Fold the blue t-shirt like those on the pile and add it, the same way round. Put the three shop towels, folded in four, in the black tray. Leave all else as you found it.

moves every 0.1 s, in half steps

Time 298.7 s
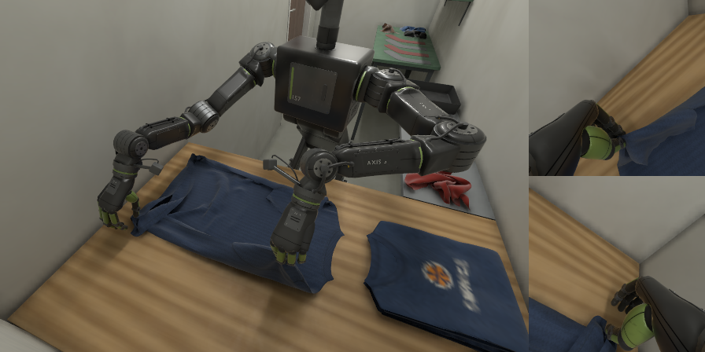C543 R409653364500600500452500412029t514524624i522569626m504568625r488569621l472570609e452620453 L515635329500600500549500587000t516460625i522447626m506451626r488453621l472451609e605582362

R502548503
R501536502t501501501i499499500
R501524502
R501510502
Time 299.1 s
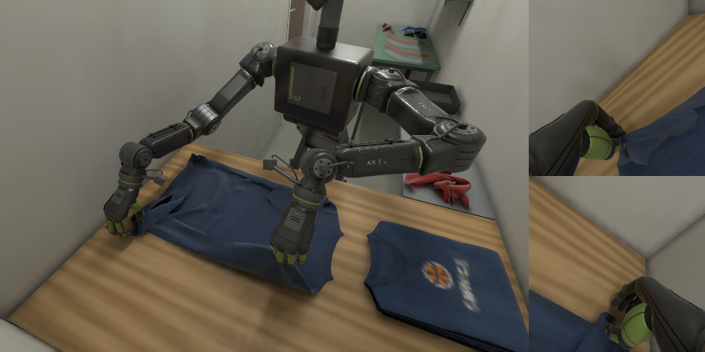C543 R409663364500600500452500412029t515525625i521569626m504568625r488569621l472571609e453623453 L515635329500600500549500587000t516460625i522447627m506451626r488453621l472451609e605582362

hold
hold
hold
R501500502
R502506499
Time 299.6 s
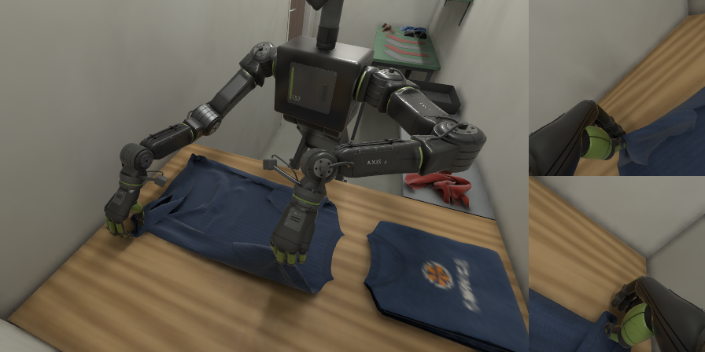C543 R409664364500600500452500412028t515525625i521568626m504568625r488569621l472571609e453623453 L515635329500600500549500587000t516460625i522447627m506451626r488453621l472451609e605582362

R500508497
R500506497
hold
hold
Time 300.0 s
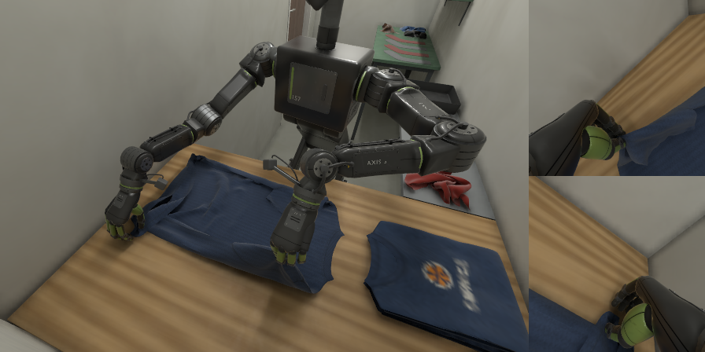C543 R409666363500600500452500412028t515525625i521568626m504568625r488569621l472571609e454622452 L515635329500600500549500587000t516460625i522447626m506451626r488453621l472451609e605582362

hold
hold
hold
R501502502
R501504502
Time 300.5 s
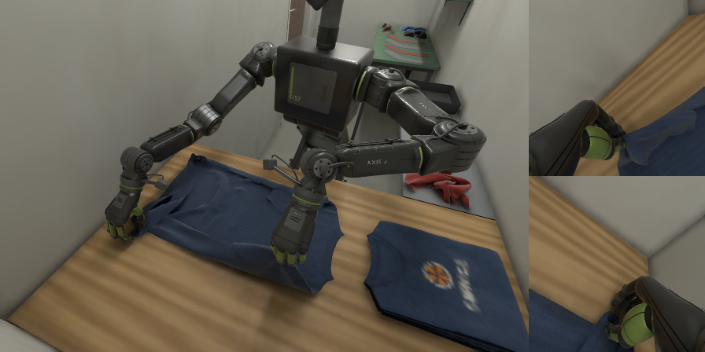C543 R409666363500600500452500412028t515525625i521568626m504568625r488569621l472571609e454623452 L515635329500600500549500587000t516460625i522447627m506451626r488453621l472451609e605582362

R502504503
R502504503
R500504503
R501502502
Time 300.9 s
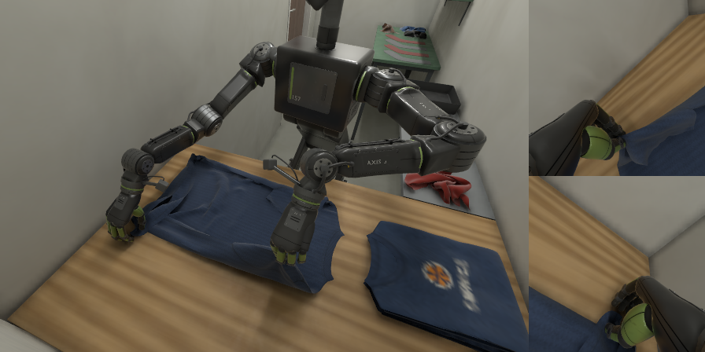C543 R409667363500600500452500412028t515525625i521568626m504568625r488569621l472571609e454623452 L515635329500600500549500587000t516460625i522447626m506451626r488453621l472451609e605582362

R501502502
R502504503
hold
hold
R500502503t501501500
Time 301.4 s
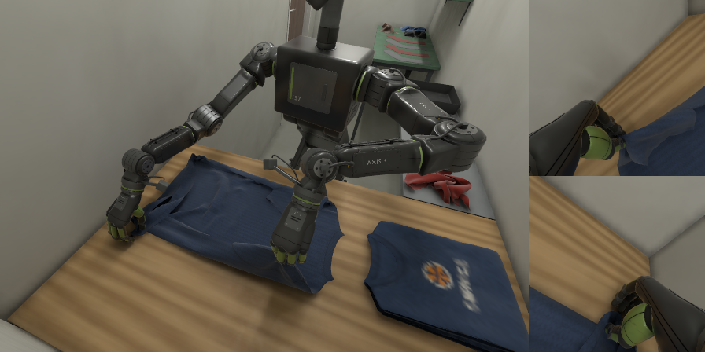C543 R409668363500600500452500412028t515525625i521568626m504568625r488569621l472571609e454623452 L515635329500600500549500587000t516460625i522447626m506451626r488453621l472451609e604582362

Rt501501500
Rt500501499
Rt500506500i500493500m500495500r500495500l500495500
hold
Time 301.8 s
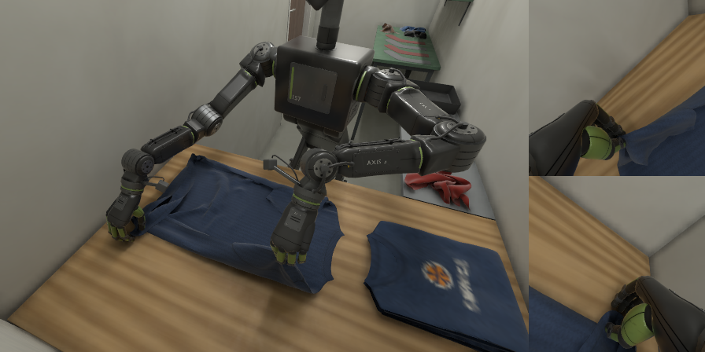C543 R409668363500600500452500412026t515526624i521567626m504567626r488568621l472569609e454623452 L515635329500600500549500587000t516460625i522447626m506451626r488453621l472451609e604582362

Rt500505500i500493500m500494500r500495500l500495500
Rt500506500i500493500m500494500r500495500l500495500
Rt500506500i500493500m500494500r500495500l500495500
Rt500506499i500492499m500494499r500495500l500495500
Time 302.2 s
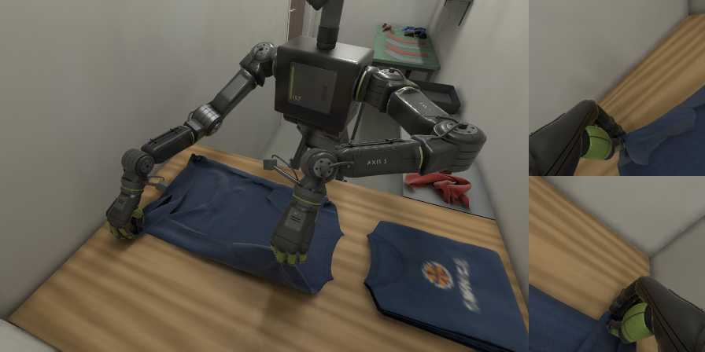C543 R409668363500600500452500412010t515532625i521556626m504558626r488560622l472562609e454623452 L515635329500600500549500587000t516460625i522447626m506451626r488453621l472451609e604582362

R502504503t500507499i500492499m500494500r500495500l500495500
Rt500507499i500493499m500495500r500495500l501495500
R500504503i500494499m500495500r500495500l501494500
Rt500505500m500494500r500495500l500495500
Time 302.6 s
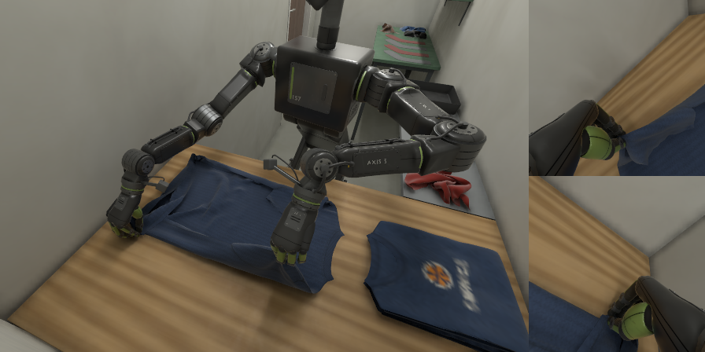C543 R409668363500600500452500412000t515537625i521549625m504552626r487554622l473556609e454623452 L515635329500600500549500587000t516460625i522447626m506451626r488453621l472451609e604582362

Rt500506500m500494500r500495500l500495500
R501506504t500507500r500495500l500495500
Rt500507499i500501500r500496500
R501506504t502518494i499494498m501494497
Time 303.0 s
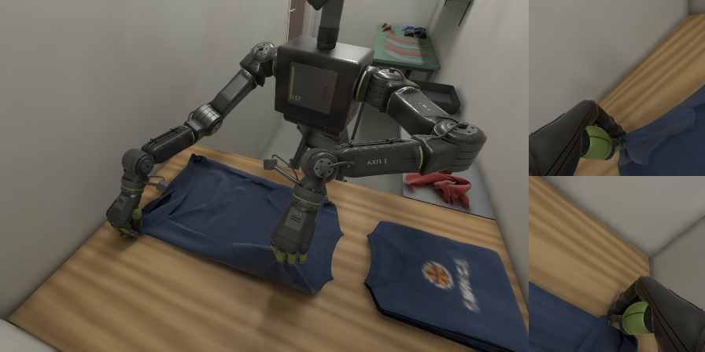C543 R409667363500600500452500412000t515539626i521549625m503549627r487548622l472549609e454623452 L515635329500600500549500587000t516460625i522447626m506451626r488453621l472451609e604582362

Rt503530487i498486494m501491495
Rt505537480i498480491m502488493
Ri497480490
R501504504
Rt507530483
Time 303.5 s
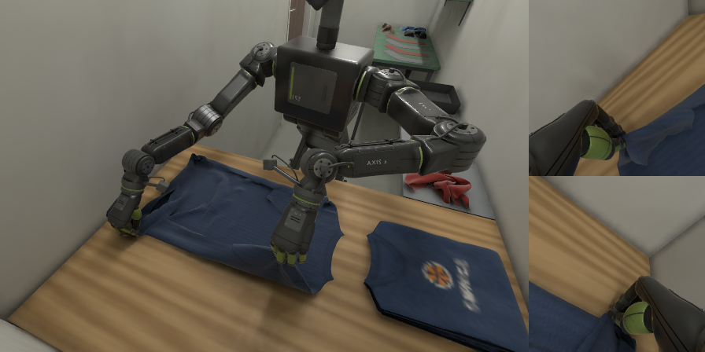C543 R409668362500600500452500412000t512547623i521547624m502546625r487547622l472549609e455623452 L515635329500600500549500587000t516460625i522447626m506451626r488453621l472451609e604582362

R501504504
hold
R501506504
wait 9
R500494503
R501490504
R498480504
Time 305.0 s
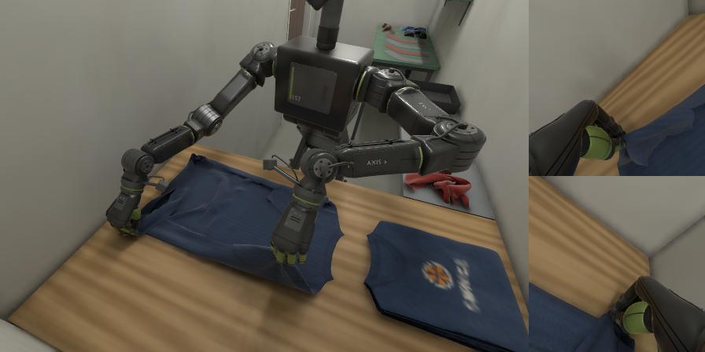C543 R409667363500600500452500412000t512549622i521547624m502546625r487547622l472549609e454623452 L515635329500600500549500587000t516460625i522447626m506451626r488453621l472451609e604582362

R498472504
R498462504
R498460504m503491495
R497458502
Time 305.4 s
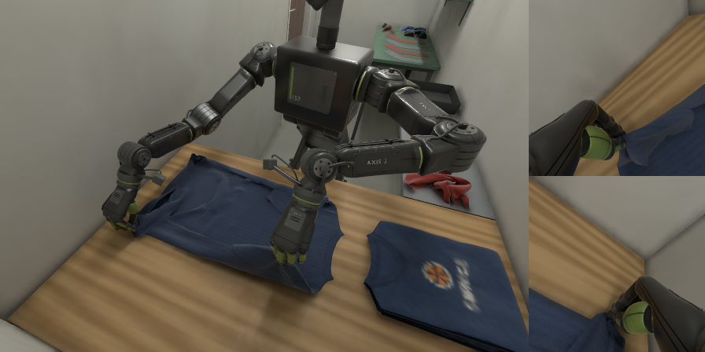C543 R408661363500600500452500413000t513549622i521547624m502546625r487547622l472549609e453621452 L515635329500600500549500587000t516460625i522447626m506451626r488453621l472451609e605582362

R498458501
R497458502
R495460504t502494502i500504501m502504500r500504500l500504500
R494460502t502493502
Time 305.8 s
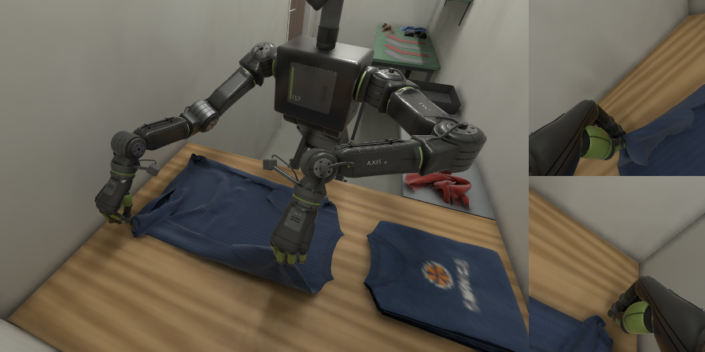C543 R407652363500600500452500413000t513548622i521549625m502547625r487548622l472550609e452618451 L515635329500600500549500587000t516460625i522447626m506451626r488453621l472451609e605582362

R494460502i501502501m501503500
R494464502t502507497i500493498m500499499
R494468502t501503498i500495498m499500499
R496474501t500496501i500499500m499501501
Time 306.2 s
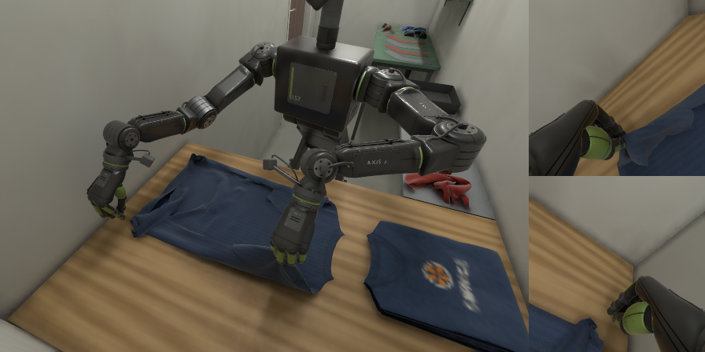C543 R406645363500600500452500413000t513548622i523550626m503549625r487551622l472553609e451614450 L515635329500600500549500587000t516460625i522447626m506451626r488453621l472451609e605582362

R497478502t500495501i500501500m500502501
Rm500502501
Rt500497500
hold
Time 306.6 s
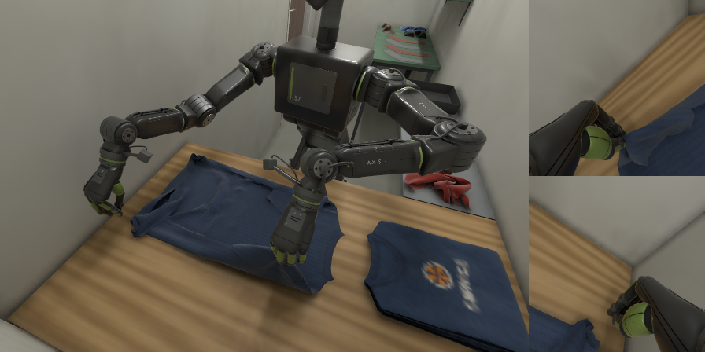C543 R405642363500600500452500413000t513546621i523549625m503549625r487551622l472553609e450612450 L515635329500600500549500587000t516460625i522447627m506451626r488453621l472451609e605582362

Rt500498500
Ri501502501
Rt500499500
hold
Rt500499500
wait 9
Rt500500501m500499500
hold
Ri499500500
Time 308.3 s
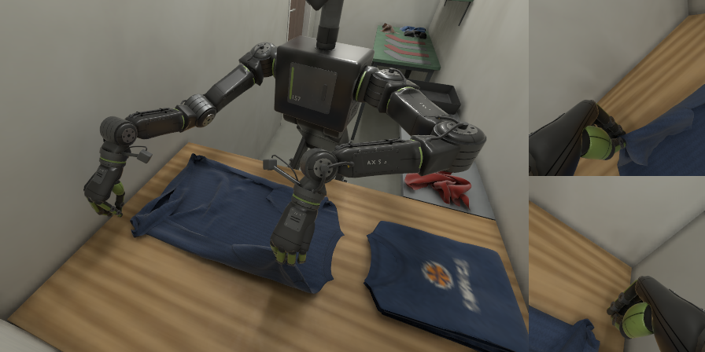C543 R405642363500600500452500413000t513545622i524550626m503551626r487551622l472553609e450612450 L515635329500600500549500587000t516460625i522447627m506451626r488453621l472451609e605582362

hold
Ri500499500
R502500509t499492502i501506502m500506501r499507501l499507501
R505502519501500502500t499476503i502520503m499522503r499518501l498518502
R508506529t499466501i501533501m498531501r500529500l499527501
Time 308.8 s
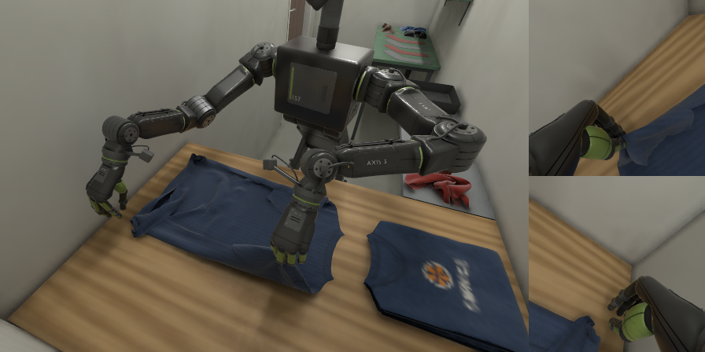C543 R406643365499600501452500412020t512530625i525564628m502566629r486564623l470566611e450614451 L515635329500600500549500587000t516460625i522447626m506451626r488453621l472451609e605582362

R510510538t501472500i499524500m501528499r501521499
R510512541i498516498m502513497l501512499
R511512542i498505498r500507499l502508498
R511512542t501499500r500505500
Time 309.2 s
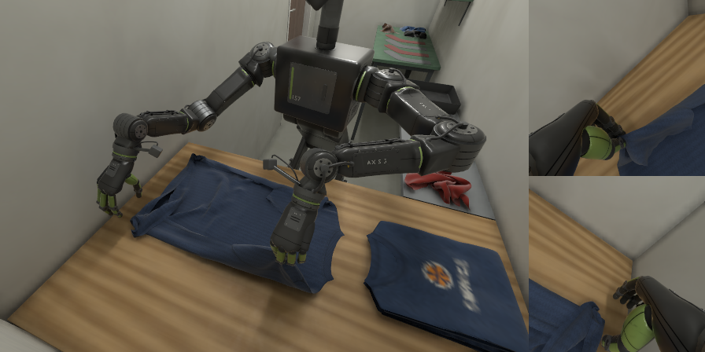C543 R408646374500600500452500413061t513508624i523585626m503585626r487583622l472585610e448622459 L515635329500600500549500587000t516460625i522447626m506451626r488453621l472451609e605582362

R510512541t501500500i499500499
R510512541
R511512540t501500500
R509510534
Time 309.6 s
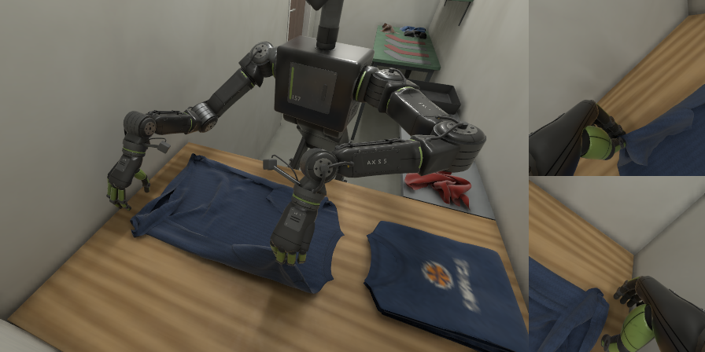C543 R410649382500600500452500413061t514508624i522584626m503585626r487584622l473587609e447629467 L515635329500600500549500587000t516460625i522447626m506451626r488453621l472451609e604582362

R506506523t501501501i499500500
R503500513
Rt501501500m501500499
hold
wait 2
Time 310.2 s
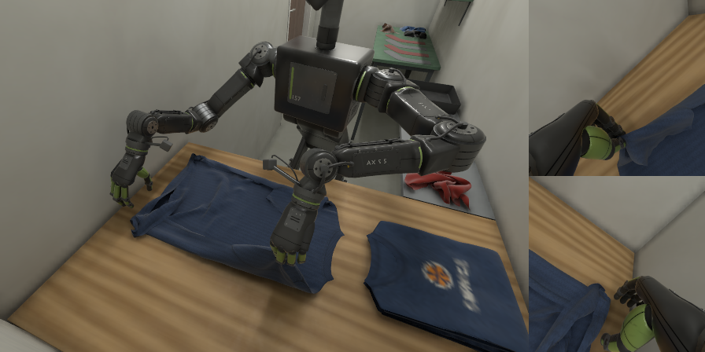C543 R410650384500600501452500412060t515510624i521585626m504585625r487584622l473587609e447631470 L515635329500600500549500587000t516460625i522447627m506451626r488453621l472451609e604582362

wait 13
R501498502
hold
hold
hold
hold
R499506496t500505500i500496500m500495500r500495500l500495500
R497516490
R496528483t500505500i500496500m500495500r500495500l500495500
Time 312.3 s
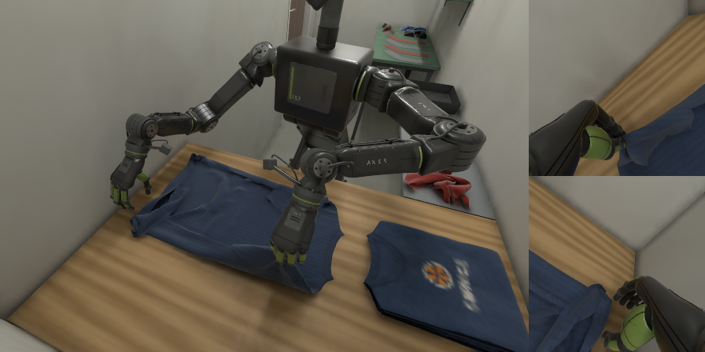C543 R409653382500600501452501412052t515514624i521581626m504580625r487580622l473582609e448631469 L515635329500600500549500587000t516460625i522447627m506451626r488453621l472451609e604582362

R494536479t500504500i500495500m500496500r500496500l500496500
R495542484t500504500i500497500m500499500
R498542491498500501500t501514498i500493499m500497500l500499500
R499536498t500503500i500497500m500499500
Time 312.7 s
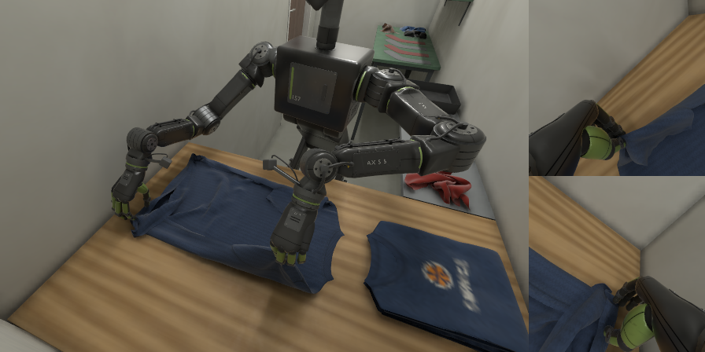C543 R408661379500600501452500412041t515520624i521576625m504577625r487577622l473579609e450632467 L515635329500600500549500587000t516460625i522447627m506451626r488453621l472451609e604582362

R500524500t500497500i500501500
R501510502i500502500
hold
hold
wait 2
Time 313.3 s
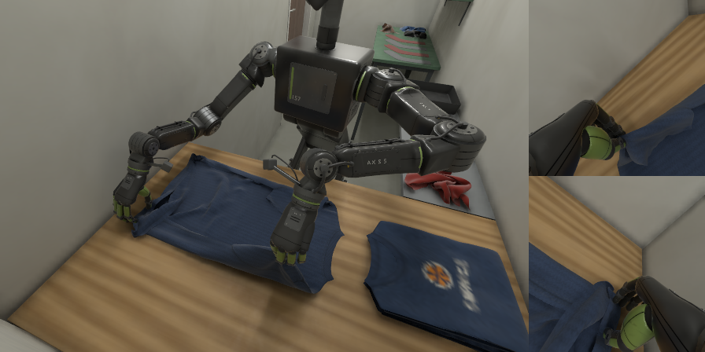C543 R408664379500600500452500412044t515518624i521576625m504577625r487577622l473579609e450633468 L515635329500600500549500587000t516460625i522447627m506451626r488453621l472451609e604582362

hold
R501498502
R501500502
R501504502
R501506502
R501504502
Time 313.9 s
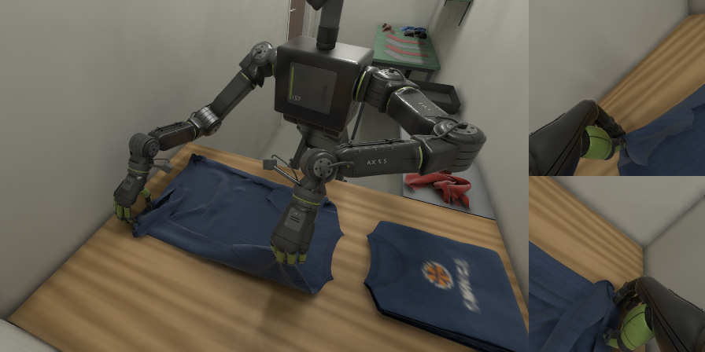C543 R408666379500600500452500412044t515518624i521576625m504577625r487577622l473579609e451634468 L515635329500600500549500587000t516460625i522447627m506451626r488453621l472451609e604582362

R501504502
R501504502
R501504502
R501504502
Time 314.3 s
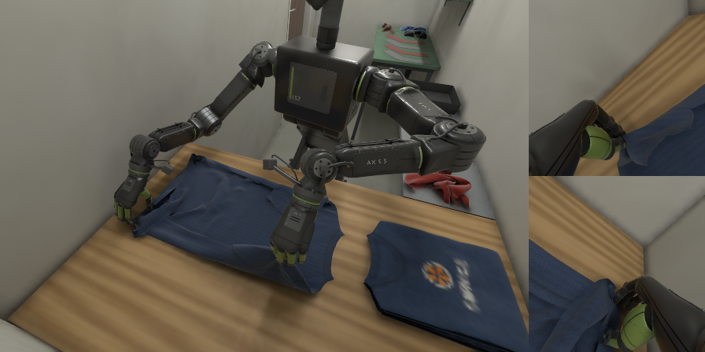C543 R408667379500600500452500412044t515518624i521576625m504577625r487577622l473579609e451634468 L515635329500600500549500587000t516460625i522447627m506451626r488453621l472451609e604582362

hold
hold
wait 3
R501500502
R501504502
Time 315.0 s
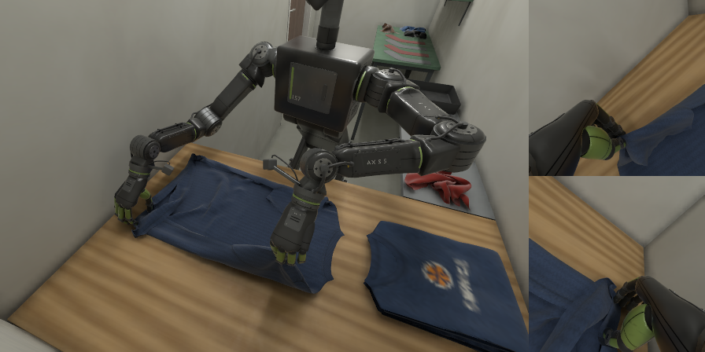C543 R408667379500600500452500412044t515518624i521576625m504577625r487577622l473579609e451634468 L515635329500600500549500587000t516460625i522447627m506451626r488453621l472451609e604582362

R503506500i501501500
R501506502
hold
R502506503i500501501
Rt500499501
hold
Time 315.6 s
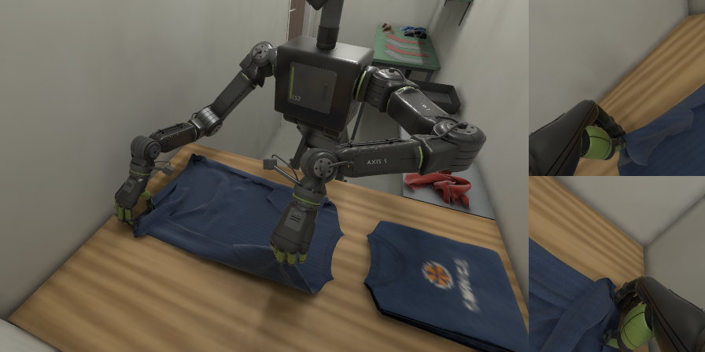C543 R408668379499600499452499413044t515517624i521576626m504577625r487577622l473579609e451634468 L515635329500600500549500587000t516460625i522447627m506451626r488453621l472451609e604582362

hold
hold
Ri501502500
hold
Rt500505500i500496500m500496500r500495500l500496500
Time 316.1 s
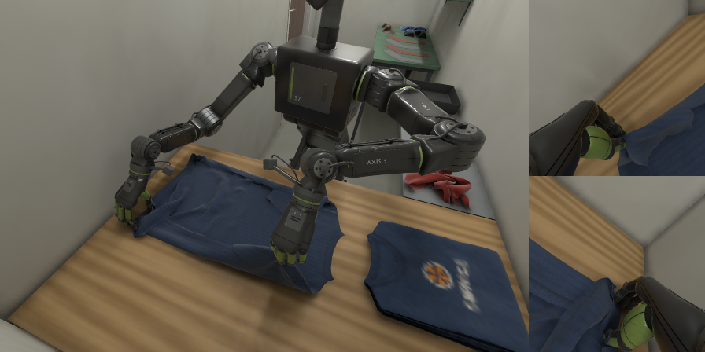C543 R408668379499600499452499413044t515517625i521576625m504577625r487577622l473579609e451634468 L515635329500600500549500587000t516460625i522447627m506451626r488453621l472451609e604582362

Rl500495500
Rt500506499i500495500m500496500r500495500l500495500
Rt500506500i500494500m500496501r500494500l500495500
Rt500505500m500496500r500494500l500495500
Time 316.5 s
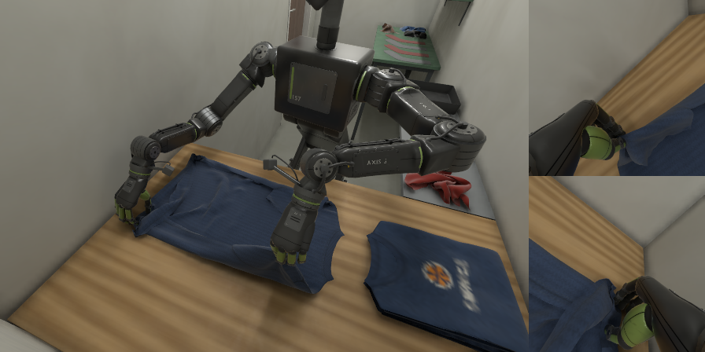C543 R408668379499600499452499413032t515524625i521572626m504571626r487569622l472572609e451634468 L515635329500600500549500587000t516460625i522447627m506451626r488453621l472451609e604582362

Rt500504500i500494500m500495500r500494500l500495500
Rt500505500i500494500m500495500r500494500l500495500
Rt500505500i500494500m500495500r500494500l500495500
Rt500505500i500493500m500495500r500494500l500495500
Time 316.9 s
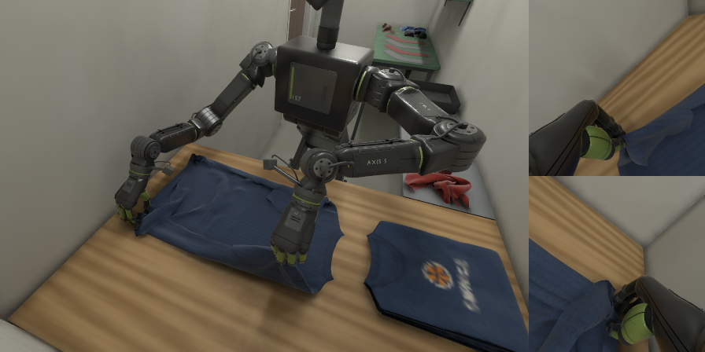C543 R408668379499600499452499412021t515529625i521566626m505565625r487561622l472565609e451634468 L515635329500600500549500587000t516460625i522447627m506451626r488453621l472451609e604582362

Rt500505500i500493500m499495500r500494500l500495500
Rt500506500i500493500m499495500r500494500l500495500
Rt500506500i500492500m500495500r500494500l500495500
Rt500506500i500492499m500494500r500494500l500494500
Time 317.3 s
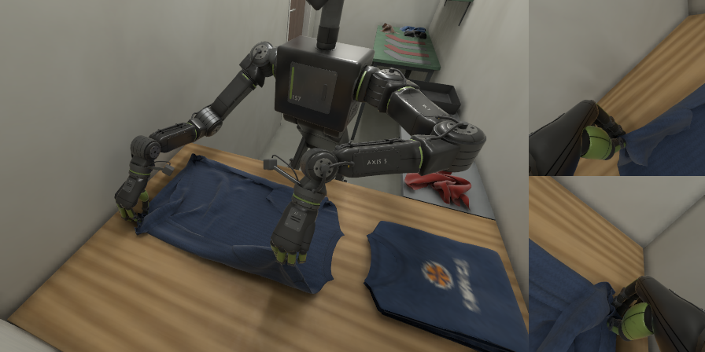C543 R408667379499600499452499412009t515535625i521560627m504558626r487553622l472559609e451634468 L515635329500600500549500587000t516460625i522447627m506451626r488453621l472451609e604582362

Rt500507500i500496499m500494500r500494499l500494500
Rt500507499m500494500r500495499l500494500
Rt500509499m500494499l501494500
Rt500505499m500493499r500498500
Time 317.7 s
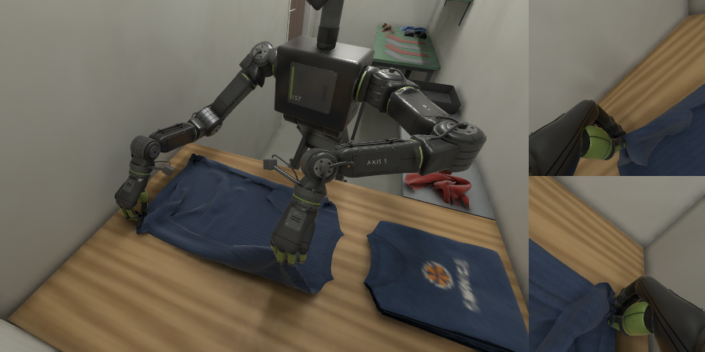C543 R408668379499600499452499412003t515538626i521558626m503554627r487548621l472551610e451634468 L515635329500600500549500587000t516460625i522447627m506451626r488453621l472451609e604582362

R502506503t500505498i500497499m500497498r500500501
Rt501518494i500490497m501494497
Rt503531487i499484494m501491495
R501506504t505539479i499480491m502487493
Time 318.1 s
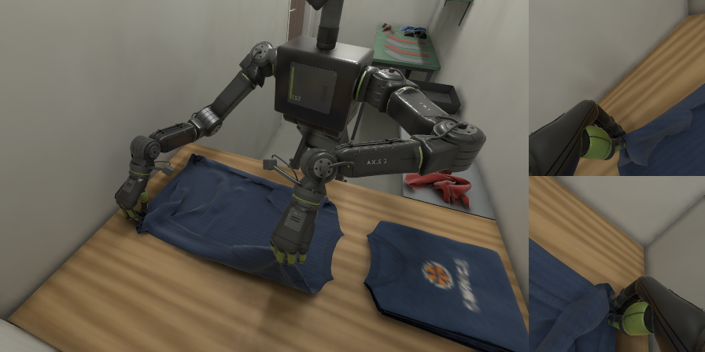C543 R408668379499600500452499412000t515539625i520555625m503554627r487548622l473549609e451634468 L515635329500600500549500587000t516460625i522447627m506451626r488453621l472451609e604582362

Rr500499499
Rt505538480
R500506503
hold
Ri503482492
hold
R501508502
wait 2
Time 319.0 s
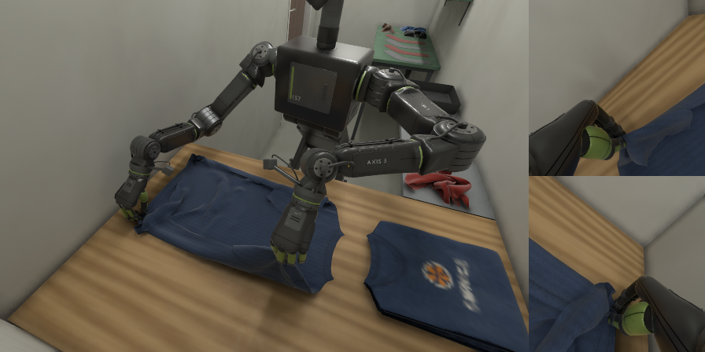C543 R408668379499600500452499413000t516540625i519555625m507555627r487547621l473549609e451634468 L515635329500600500549500587000t516460625i522447627m506451626r488453621l472451609e604582362

R502506503
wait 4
R501498502
R501496502
R503488500m498486493
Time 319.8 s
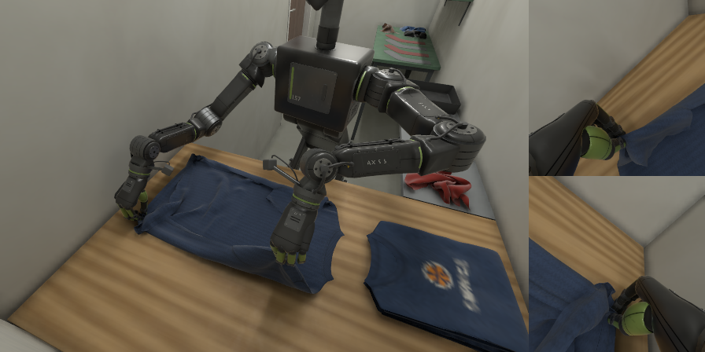C543 R408667379500600500452500412000t516540625i519555625m507555627r487547621l473549609e451634468 L515635329500600500549500587000t516460625i522447627m506451626r488453621l472451609e604582362

R503476500
R501470502
R500470500
R500470500
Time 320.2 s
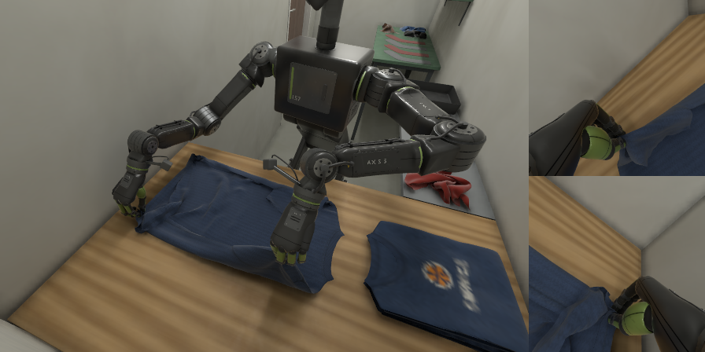C543 R408662379500600500452500412000t516540625i518555625m505554627r487547621l473549609e450633467 L515635329500600500549500587000t516460625i522447627m506451626r488453621l472451609e604582362

R500470500
R500470500
R500472500500500497500
R500476500
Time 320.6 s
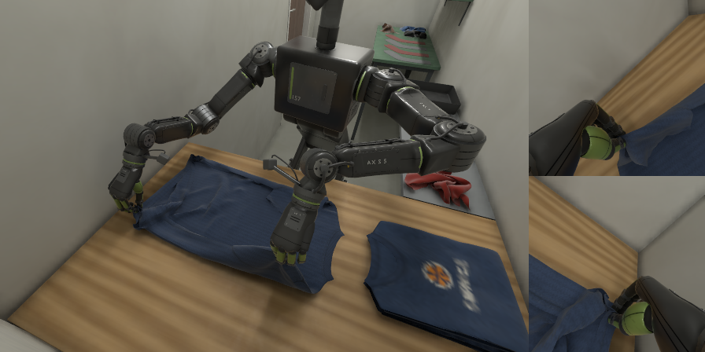C543 R408656378501600500451500413000t516540625i518555625m504554627r487547621l473549609e449630466 L515635329500600500549500587000t516460625i522447627m506451626r488453621l472451609e604582362

R501484502500500500500
R501492502
hold
hold
hold
hold
hold
hold
hold
hold
hold
hold
R501496502
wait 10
